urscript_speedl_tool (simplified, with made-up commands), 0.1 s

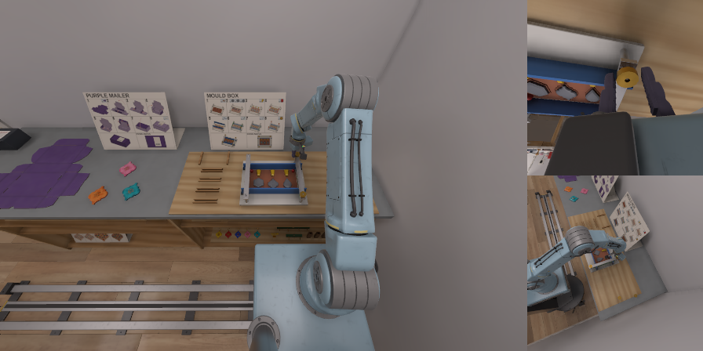R 154 649 600, 0 100 0, 92 0 39, 33. Base. Head 0 54. Camera 741, 0 81 59, 100 0 0

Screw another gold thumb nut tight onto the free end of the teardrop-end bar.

speedl(in_tool([-0.031, 0.005, 0.000, -0.01, -0.01, -2.17]), a=5)
rq_move(138)
set_base([0.000, 0.000, 0.00])
set_head([0.00, 0.00])
